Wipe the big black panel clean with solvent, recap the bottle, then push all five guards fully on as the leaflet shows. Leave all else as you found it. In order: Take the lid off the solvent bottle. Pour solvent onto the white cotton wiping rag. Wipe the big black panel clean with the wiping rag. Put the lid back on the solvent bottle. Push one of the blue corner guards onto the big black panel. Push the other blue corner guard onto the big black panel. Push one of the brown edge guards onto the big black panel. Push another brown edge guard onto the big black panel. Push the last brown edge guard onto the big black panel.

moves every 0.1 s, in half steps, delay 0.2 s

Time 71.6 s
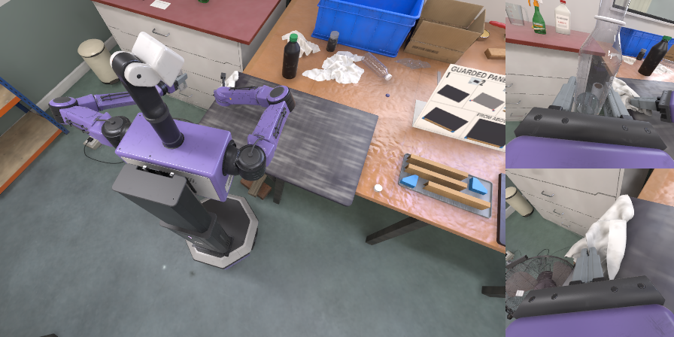C563 R447742489481562576597500524003e522671409 L400714499555514582583500444050e309674406

R505510420492492497500
R567510463493502498500
R604510484493506498500
R613510476
R618510457493504498500
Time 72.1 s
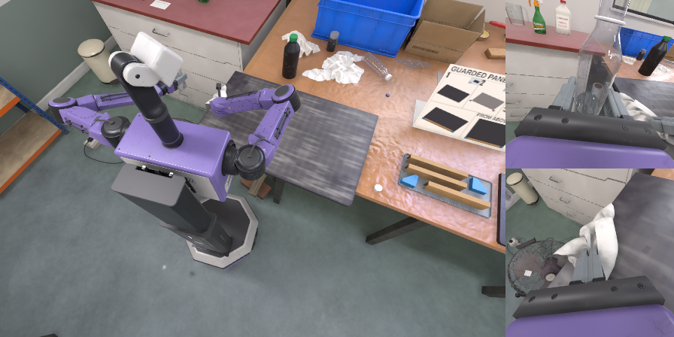C563 R449742474478565573596500528003e530668405 L400714499555514582583500444050e309674406

R630510444
R646510435492506497500
R659510428492508497500
R666510424492510497500
R668510423493514498500
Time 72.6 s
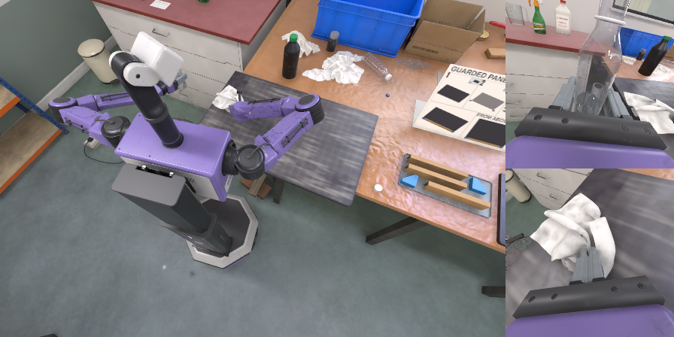C563 R476742463481567572597500525003e550665386 L400714499555514582583500444050e309674406

R668510423493518498500
R668510423493522498500
R668510423494524500500
R668510423496528498500
R666510421496530501500
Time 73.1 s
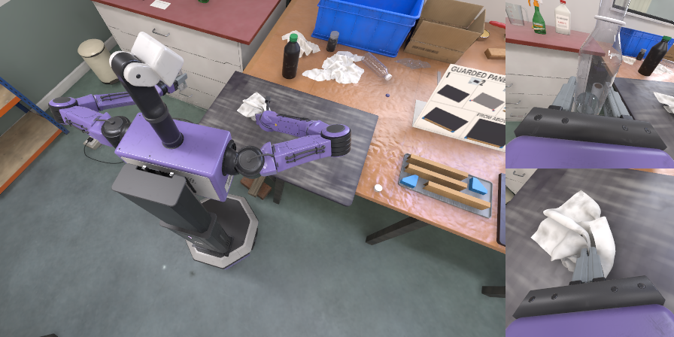C563 R511742447490569571599500514003e565666350 L400714499555514582583500444050e309674406

R665510423496534501500
R665510423496536501500e448580336
R668510423499540499500
R672510422499542499500
R674510420499544499500
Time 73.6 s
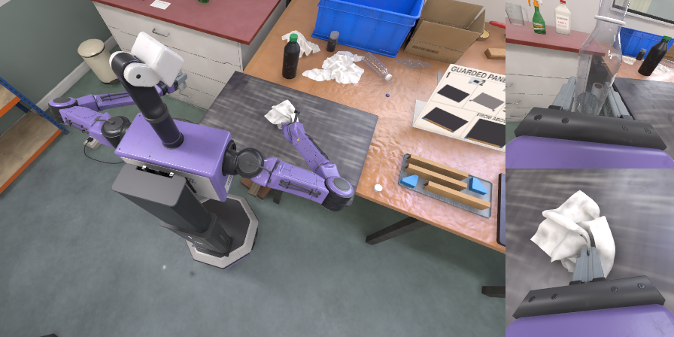C563 R545742431506570571600501490003e558682312 L400714499555514582583500444050e309674406

R674510420500544500500
R672510419501544499500
R674510417501544499500
R672512419499544499500
R666512421499544499500
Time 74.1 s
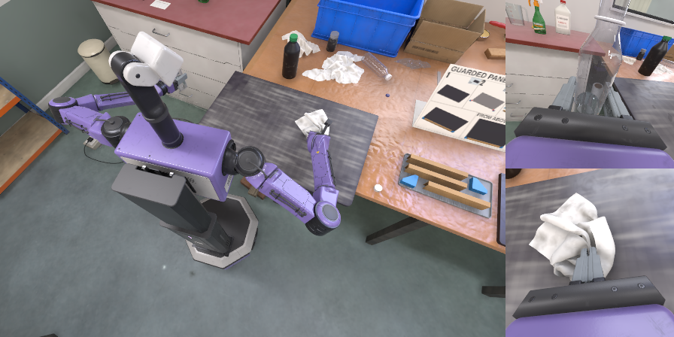C563 R580742414528568568592501461003e548687297 L400714499555514582583500444050e309674406

R655512426499542499500
R635512434500536497500
R616512437501530499500
R598512421500528500500
R588512412500528500500
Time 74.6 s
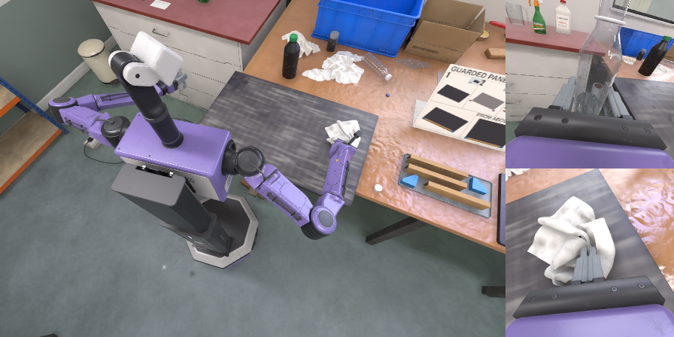C563 R610742400546566559579500438003e546688296 L400714499555514582583500444050e309674406

R577512457499524499500
R570512526499520499500
R571514598500518497500
R575514635502518496500
R570514636503516494500
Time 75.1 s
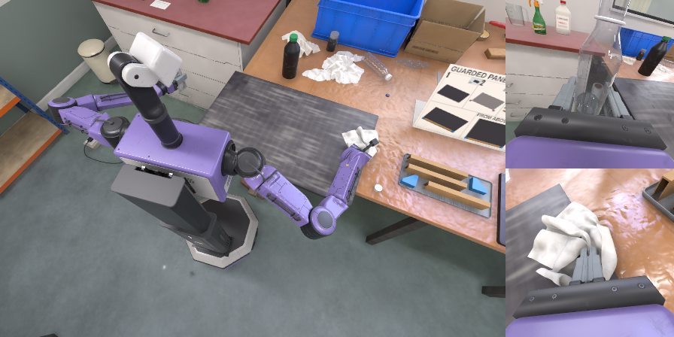C563 R623742394555565552569500428003e546689296 L399714499555514582583500444050e309674406

R563514619503512494500
R563510599505510493500e560384654
R568508595506510492500e543366683
R572508608508510490500e518394706
R564508626508508490500
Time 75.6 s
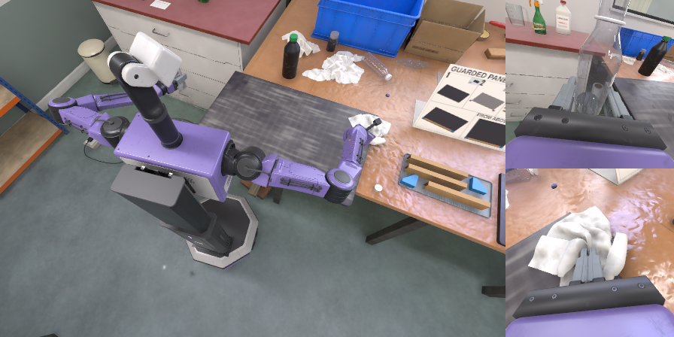C563 R636742420563560549562500422003e563679324 L399714499555514582583500444050e309674406

R552510631508508490500
R523512620506504495500
R464512603501490499500
R416512563497480506500
R403510491494478508500
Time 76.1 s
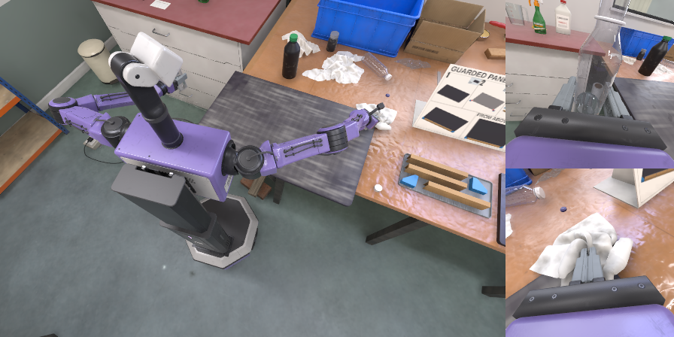C563 R646743446569554549558499419003e562669366 L400714499555514582583500444050e309674406

R442512431494488511500
R518512407498506507500
R581510437501520501500
R602510508503522494500
R563510570503512492500
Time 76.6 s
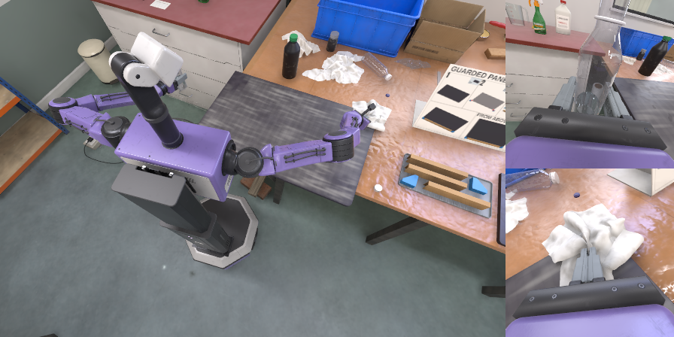C563 R639742438564557552562500422003e565665353 L399714499555514582583500444050e309674406

R481512595502494496500 L505502506
R419512566497482503500 L503502503
R403510491494478508500e517464430
R441512432494488511500
R518512407498506507500
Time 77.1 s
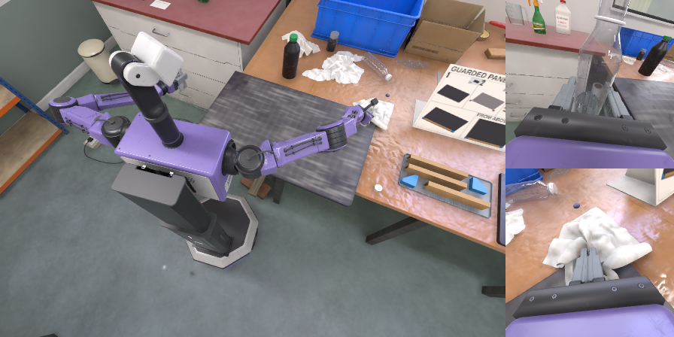C563 R639743449566554552563499422003e562668365 L400714499555514582583500444050e309674406

R581510437501520501500
R603510506503522494500
R582510560506516492500
R544510569
R515512540
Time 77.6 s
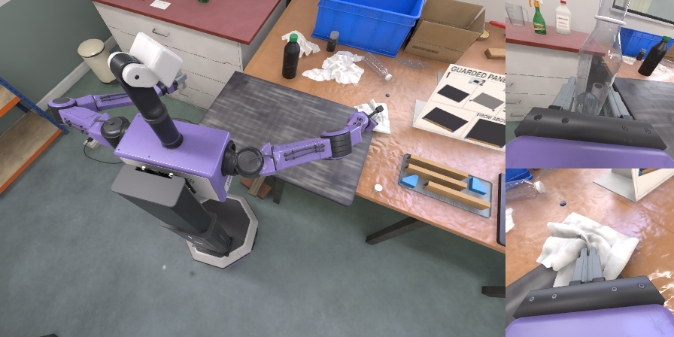C563 R646743439568555549559500419003e564666357 L399714499555514582583500444050e309674406

hold
hold
R503512503
hold
hold
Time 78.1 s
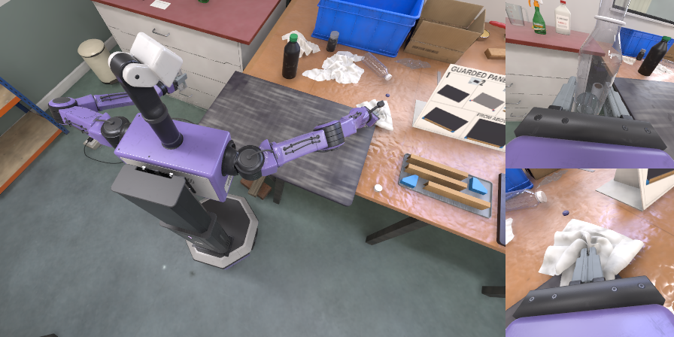C563 R649743446570552548557500418003e561670368 L400714499555514582583500444050e309674406

R494512508
R471512518499494501500
R443512533498488504500
R413512544497480506500 L503500503
R393512555495474507500
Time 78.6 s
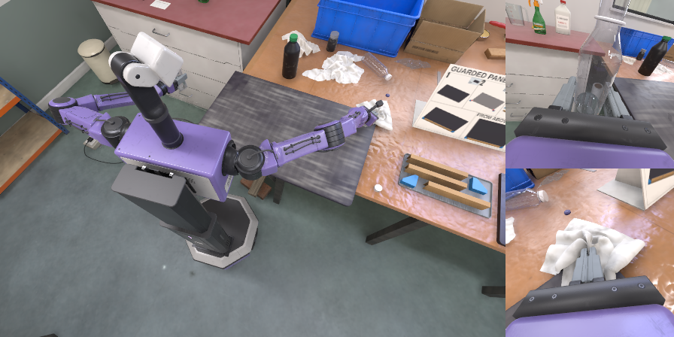C563 R645743448569552550558499419003e561669367 L400714499555514582583500444050e309674406

R378512560494472508500
R371512566492470510500
R367510567492470510500e494472511
R364510567494470508500e491474519
R364510567494470505500e488476525
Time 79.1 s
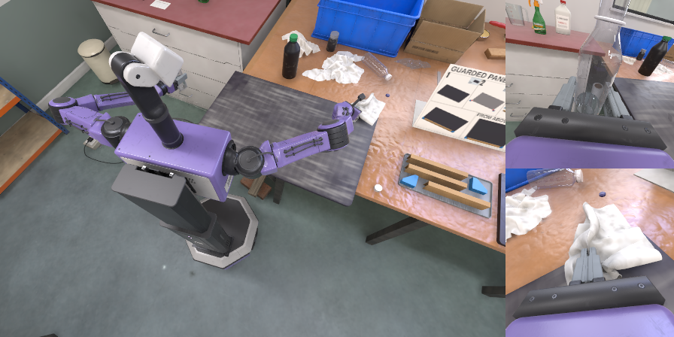C563 R621743460557557560573500431003e562663364 L400714499555514582583500444050e309674406

R364510567496472504500e486482532
R364510567496472504500e484486536
R362510566497472503500e483490537
R362510566496472504500
R362510566496474504500
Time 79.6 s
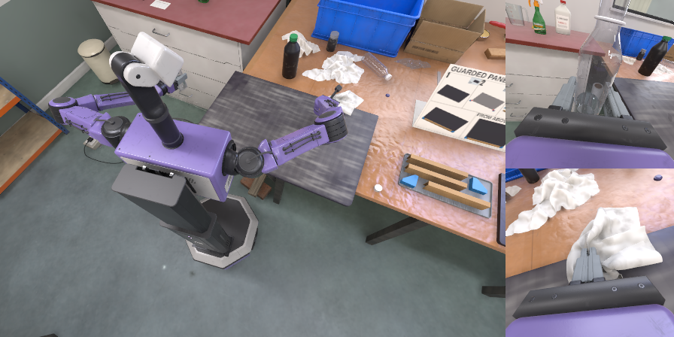C563 R592743473543559568585499447003e559659370 L400714499555514582583500444050e309674406

R362510566496474504500
R362508566497476503500
R362508566499476501500
R361508567499476501500
R361508567499476501500
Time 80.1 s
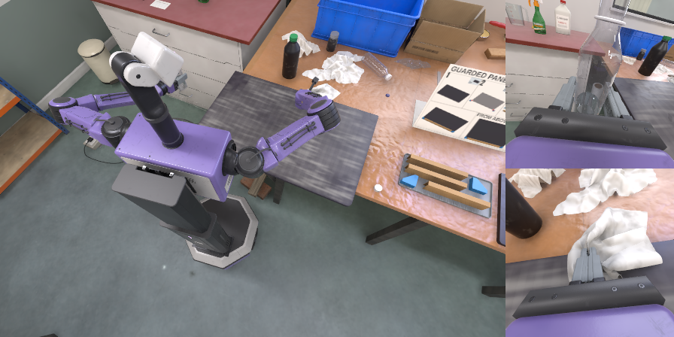C563 R564743487530561573593499462003e553657381 L400714499555514582583500444050e309674406

R361508567500476503500e448504564
R362508566501478501500
R362508566501478501500
R361508564501478501500
R361508564501478501500
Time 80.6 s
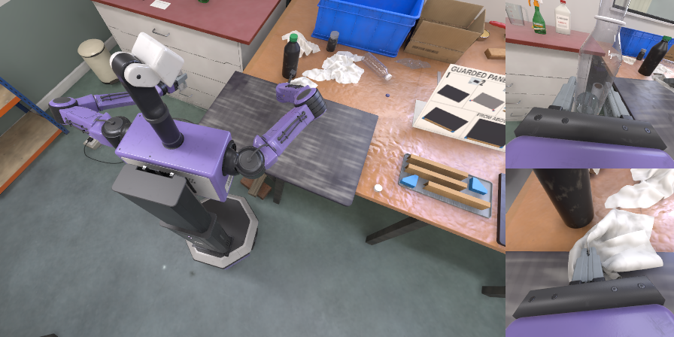C563 R538743499519560578597500476003e545658391 L400714499555514582583500444050e309675406

R361508564503478500500
R361508564504478499500
R361508564506478500500
R363508563506478500500e414532548
R368508561504480502500
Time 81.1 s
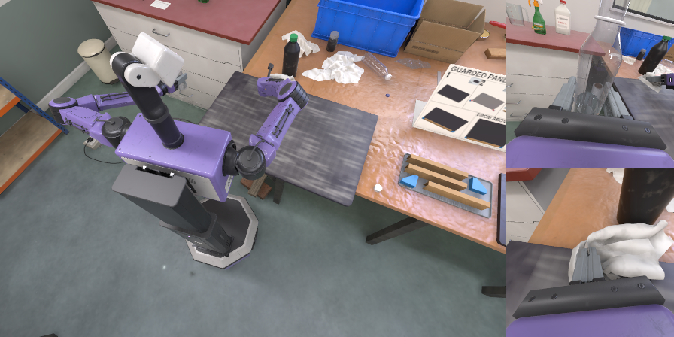C563 R507743514507558581600499492003e528662405 L400714499555514582583500444050e309675406

R378510557504480502500
R394510548504484502500
R418510534504486502500
R447510516
R480510499499496501500
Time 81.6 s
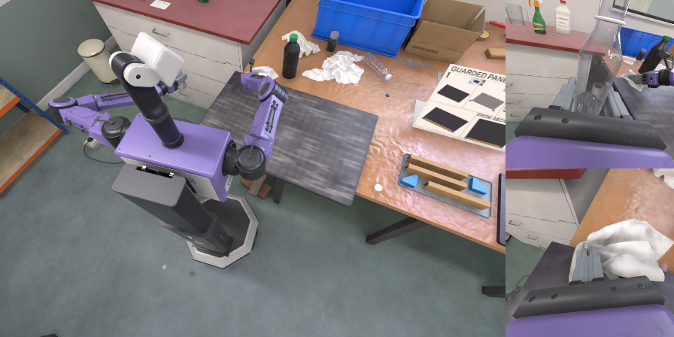C563 R484743525497554584600500504003e512669412 L400714499555514582583500444050e309674406

R519510482496502501500
R554510470496506501500
R588510457494512500500
R611510450493516501500
R627510444492518500500
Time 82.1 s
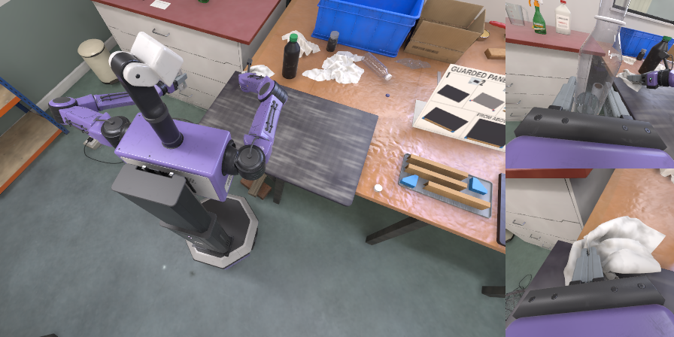C563 R487743521498555584600500503003e517667411 L399714499555514582583500444050e309674406

R636510438492520500500e574464460 L504500502
R637510437492520500500e574470454 L501500501
R639510436490520501500e567472455
R639510436490520501500
R642510436493522501500
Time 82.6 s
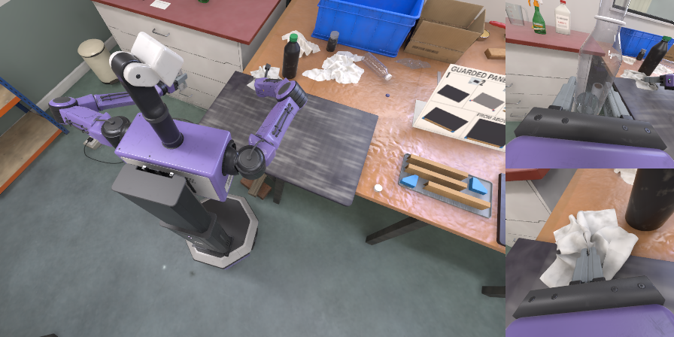C563 R514743509509558581599500489003e533661402 L400714499555514582583500444050e309674406

R642508436494522500500
R642508436496522501500
R640508434496522501500
R639508436496522501500
R640508434497522500500
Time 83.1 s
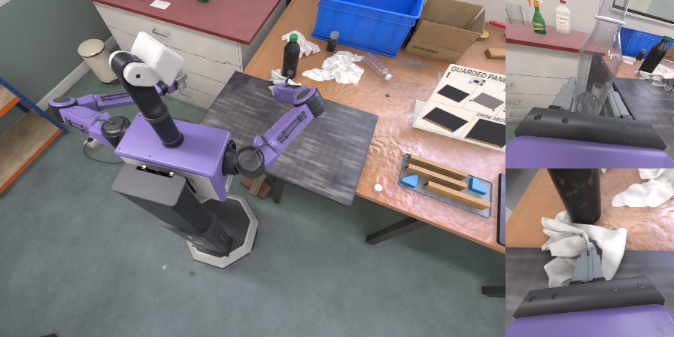C563 R543743496520560577597501475003e547658389 L400714499555514582583500444050e309674406

R640508434497524500500e536498448
R640508434497524500500
R640508434497524500500
R642508436499524499500
R640508434500526500500
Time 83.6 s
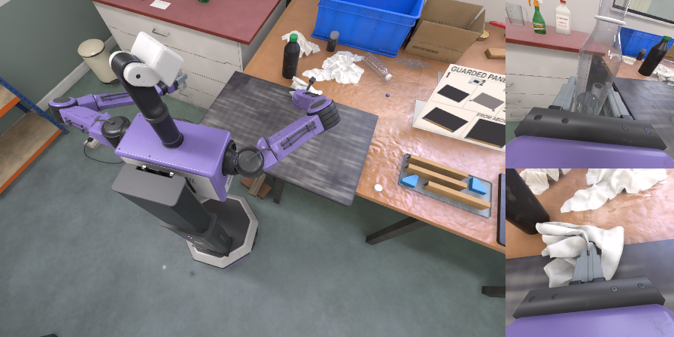C563 R571743482532561573592500460003e556657376 L400714499555514582583500444050e309674406

R642508433501528499500
R642508433501528499500
R642510433500528497500
R642510433503528497500
R640510431503530497500
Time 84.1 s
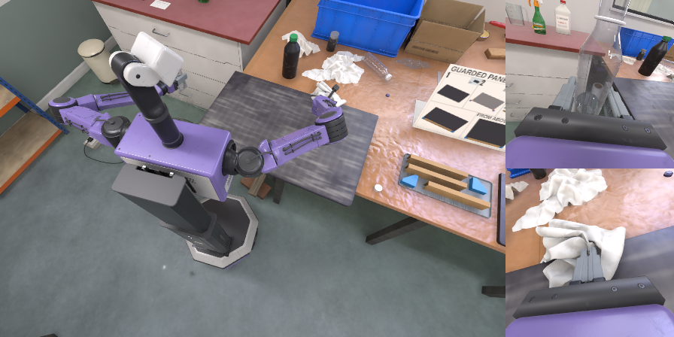C563 R599743469545560567583500444003e561660366 L400714499555514582583500444050e309674406

R640510431503530497500
R640510431502530496500e501516501
R640510431502532496500e500522508
R633510435503530494500e498526515
R622510440503528494500
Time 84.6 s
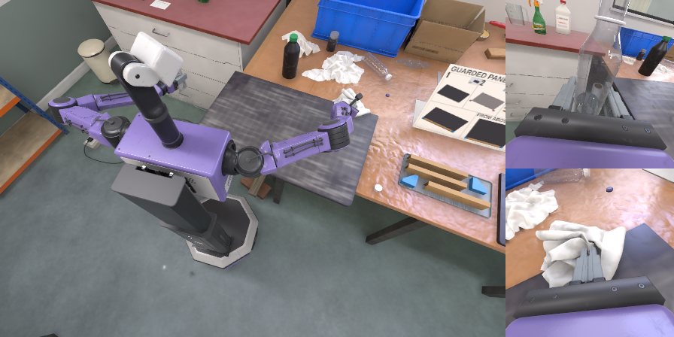C563 R628743455559556558570500428003e562664363 L400714499555514582583500444050e309674406

R606510450503524494500
R581510461502520496500
R551510475
hold
hold
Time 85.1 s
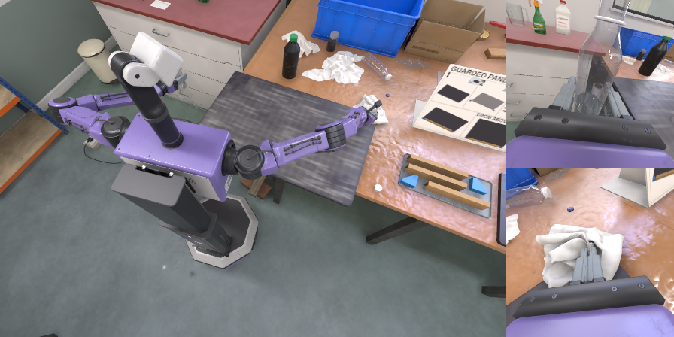C563 R647743446569553549558500418003e561669366 L400714499555514582583500444050e309674406

hold
R497512479497500503500
R485512465496498504500
R459512475495492507500
R430512504495484507500
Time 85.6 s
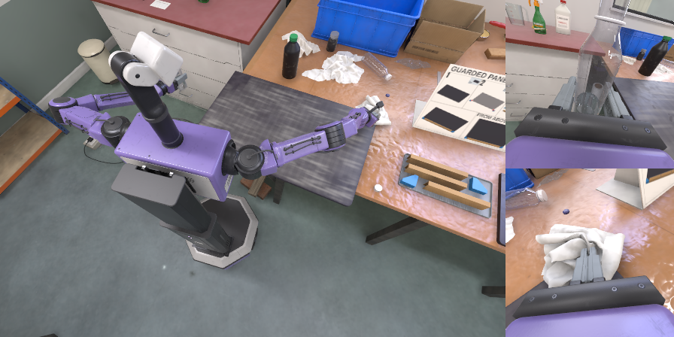C563 R647743443570553549557500418003e562668363 L400714499555514582583500444050e309674406

R398512539494476508500
R373512562494470508500
R352512575492466510500
R341510581491464508500
R334510582491464508500
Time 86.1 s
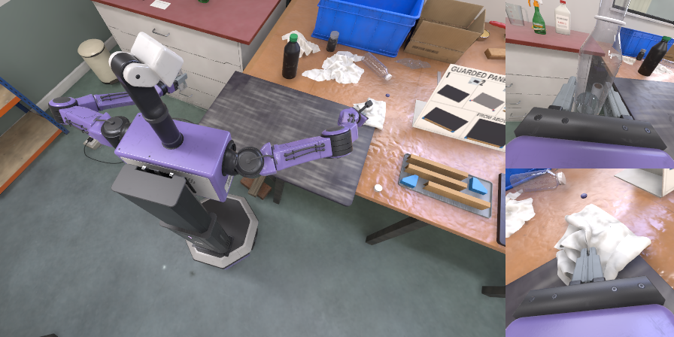C563 R626743450559557557570500428003e564663357 L400714499555514582583500444050e309674406

R331510581493464507500
R329510583493464507500e482474549
R329510583493466507500e478476558
R329510583494466505500e471476569
R329510583496468504500
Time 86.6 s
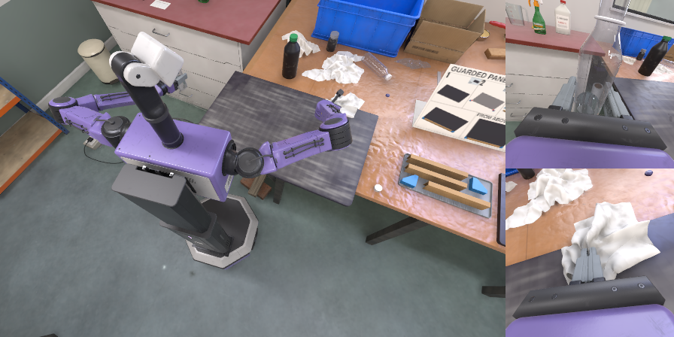C563 R591743467542561567585499448003e561658364 L400714499555514582583500444050e309674406

R328508581497468503500
R328508581497470503500
R328508581499470501500
R328508581499470501500
R328508581501472501500
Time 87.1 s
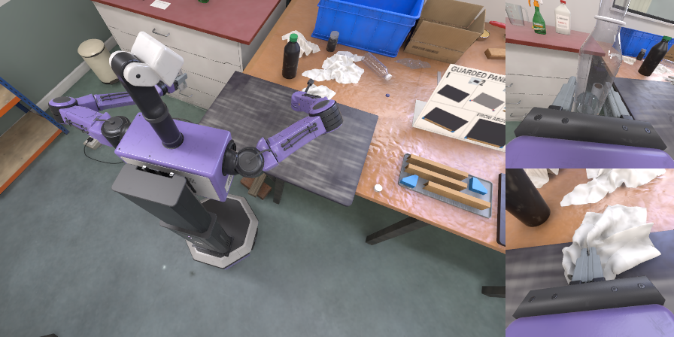C563 R556743484526563573594499467003e553655379 L400714499555514582583500444050e309674406

R328508581501472501500
R326508583503472500500e420512584
R328508581503472500500
R325508581504472502500
R326508580504474502500
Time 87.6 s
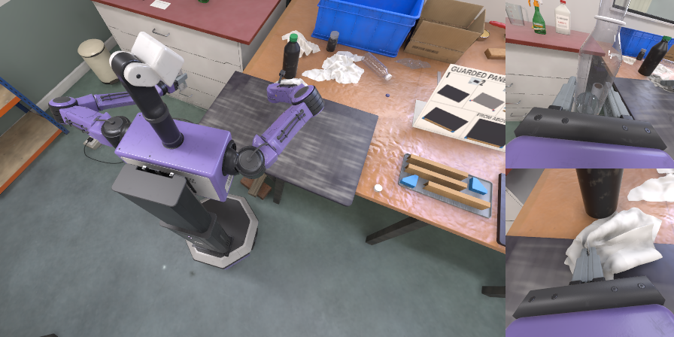C563 R520743501512561578599499486003e539657397 L400714499555514582583500444050e309674406

R334508576506474500500
R345508571506476500500
R364508562507478502500
R386508547506482503500
R416508512501486501500
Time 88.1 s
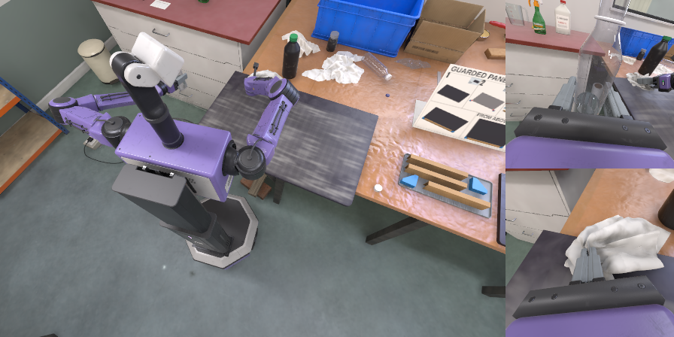C563 R487743516498558582600499503003e519664409 L400714499555514582583500444050e309674406

R449508476e488494505
R499510455494500500500
R551510449493506501500
R599510445490514501500
R632508440489518499500
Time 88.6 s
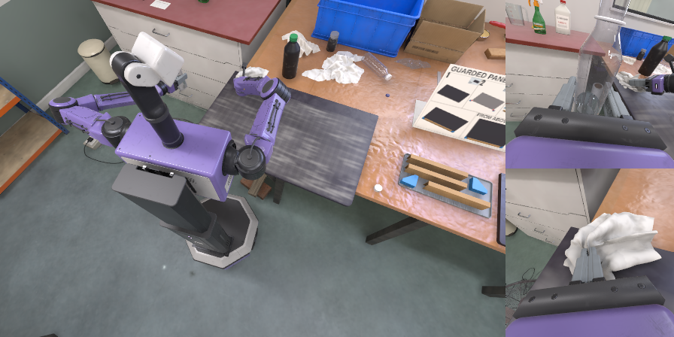C563 R479743513495557582600500507003e518663410 L400714499555514582583500444050e309674406

R652508432489522499500
R665508426490524501500
R671508423490524501500e588472430
R674508420491526502500e583474425
R674508420493526501500
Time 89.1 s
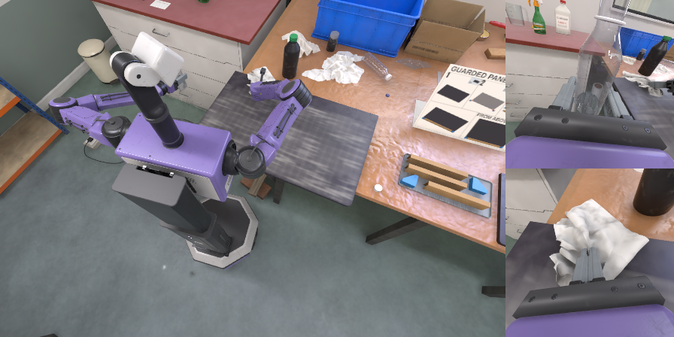C563 R509743499506561579600500492003e537657398 L400714499555514582583500444050e309674406

R672508419494526500500
R672508419494526500500
R675508419494528500500
R675508419496528501500
R675508419497530500500
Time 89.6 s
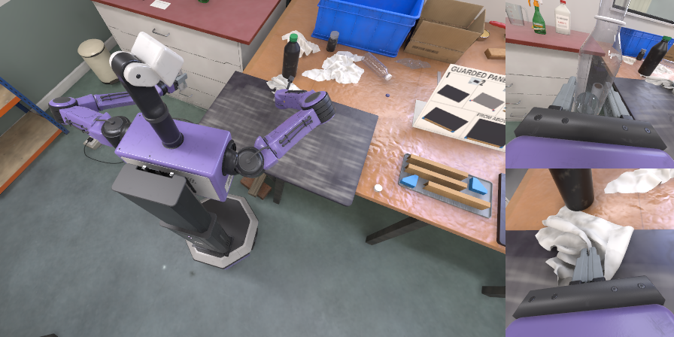C563 R544743482520564574597500474003e553654380 L400714499555514582583500444050e309674406

R674508417500530500500e539508418
R675508416499532499500
R675508416500532500500
R677508418499534499500
R677508418503534497500
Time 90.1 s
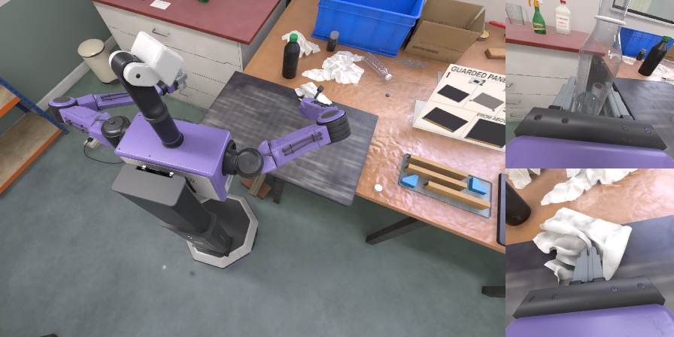C563 R580743465535564569589500455003e561655362 L400714499555514582583500444050e309674406

R675508416504536496500
R675508416504538496500
R674510415504538496500
R667510418503538494500
R656510422503536494500
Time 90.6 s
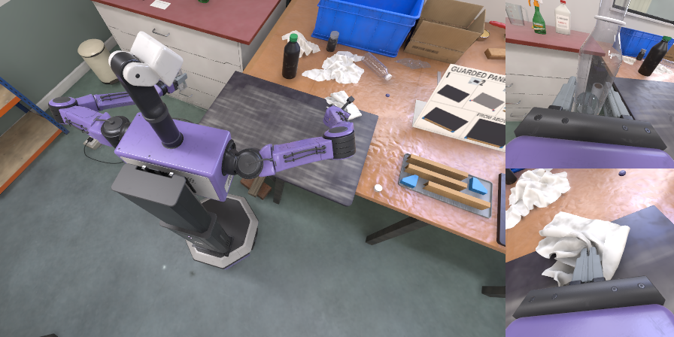C563 R616743449552561560576501434003e564660352 L400714499555514582583500444050e309674406

R636510433503532494500
R614510444502528496500
R574510462502520496500
R541510479
hold
